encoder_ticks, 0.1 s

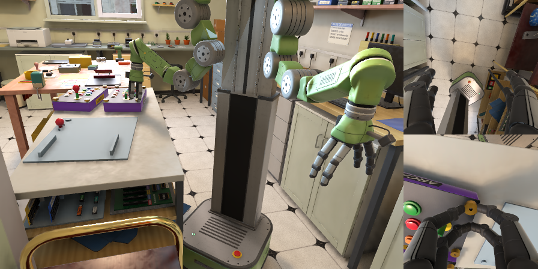R joints 92 -31 61 88 126 150 -23, 98 -530 74, 11 -8 -99, 61 79 1, 17, tips 18 -16 145, 18 17 146, -18 4 140, -18 -4 140. L joints 38 -11 79 48 113 157 -144, 416 462 139, 0 0 -100, 79 -62 0, 126, tips 18 74 147, 18 -74 147, -18 -74 147, -18 74 147. Torso joints 748. Base. Camera 1109 442 494, -80 -45 -41, -50 86 3
3094,1691,2741,3053,3477,3751,1788,17,18,-16,145,18,17,146,-18,4,140,-18,-4,140,2483,1924,2945,2595,3329,3829,412,126,18,74,147,18,-74,147,-18,-74,147,-18,74,147,748,0,0,2048

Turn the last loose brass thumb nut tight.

3077,1737,2646,3138,3428,3757,2117,3,18,25,115,18,-38,98,-18,-36,105,-18,35,105,2483,1924,2944,2595,3329,3829,413,126,18,74,147,18,-74,147,-18,-74,147,-18,74,147,748,0,0,2048
